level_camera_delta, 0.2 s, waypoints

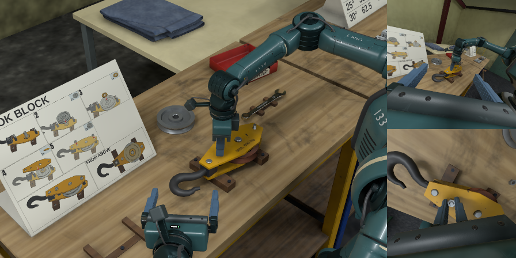R 70 909 1033, -1 100 0, 3 0 100, 16. L -19 735 693, 13 7 99, 99 -7 -12, 110. Base. Camera 996, 0 63 78, 100 0 0

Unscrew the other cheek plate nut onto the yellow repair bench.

R500501500502393500484 L500500500 B500500500
